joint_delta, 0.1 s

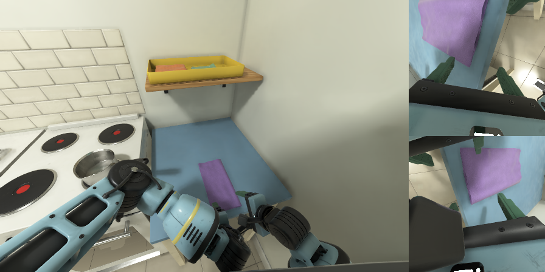R joints 7 24 -21 135 14 -75 -73, 374 -164 854, 58 28 -77, 75 19 64, 85. L joints 88 -8 -122 102 32 -94 48, 350 -66 810, 65 5 -76, -75 -17 -64, 91. Torso joints 477. Base. Head -3 40. Camera 149 -4 1407, 76 -4 -64, -5 -100 0

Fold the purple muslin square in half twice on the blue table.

R475505495469486559496500 L489497489482486509502500 B500500500
